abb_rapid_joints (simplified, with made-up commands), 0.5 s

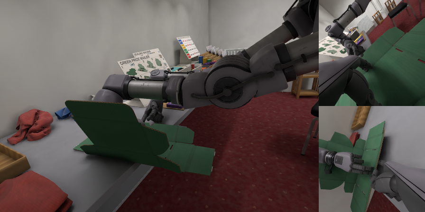R joints 48 6 45 68 -101 28, 582 -109 844, -61 79 -8, 65 44 -62, 0, tips 31 82 89, 30 143 98, 5 40 64, -11 38 58, -27 36 55. L joints 60 -13 31 32 -87 -94, 643 19 796, 11 -5 -99, 22 98 -2, 96, tips 15 11 123, 26 -106 124, 5 -107 125, -11 -40 66, -27 -38 59. Torso joints 366. Base. Camera 394 534 1150, 25 -90 -36, -97 -23 -11
T_ROB_R: MoveAbsJ [48.2,6.3,44.8,68.2,-100.8,28.1], v10, fine, tool0;
T_ROB_R: g_MoveTo 0.0;
T_ROB_R: Set_thumb [31.1,82.4,89.5];
T_ROB_R: Set_index [30.2,142.6,97.8];
T_ROB_R: Set_middle [5.0,40.2,63.7];
T_ROB_R: Set_ring [-11.3,37.8,58.4];
T_ROB_R: Set_little [-26.8,35.9,54.7];
T_ROB_L: MoveAbsJ [60.2,-13.3,30.9,32.0,-86.9,-93.7], v10, fine, tool0;
T_ROB_L: g_MoveTo 96.0;
T_ROB_L: Set_thumb [15.0,11.0,122.6];
T_ROB_L: Set_index [25.9,-105.5,123.9];
T_ROB_L: Set_middle [5.0,-107.3,125.0];
T_ROB_L: Set_ring [-11.3,-39.8,66.5];
T_ROB_L: Set_little [-27.1,-37.7,59.3];
Set_torso [366.0];
Set_base [0.0,0.0,0.0];

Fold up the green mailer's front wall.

T_ROB_R: MoveAbsJ [45.2,6.9,52.1,70.0,-102.8,31.8], v60, fine, tool0;
T_ROB_R: Set_thumb [30.6,82.6,88.7];
T_ROB_R: Set_index [30.2,141.6,97.8];
T_ROB_R: Set_middle [5.0,40.7,63.9];
T_ROB_R: Set_ring [-10.8,37.8,58.3];
T_ROB_R: Set_little [-27.1,35.9,54.7];
T_ROB_L: MoveAbsJ [59.9,-13.5,31.0,31.8,-86.7,-93.6], v10, fine, tool0;
T_ROB_L: Set_thumb [15.1,7.5,123.6];
T_ROB_L: Set_index [26.0,-105.4,123.9];
T_ROB_L: Set_middle [5.0,-106.3,125.2];
T_ROB_L: Set_ring [-11.3,-39.8,66.4];
T_ROB_L: Set_little [-26.9,-37.4,60.0];
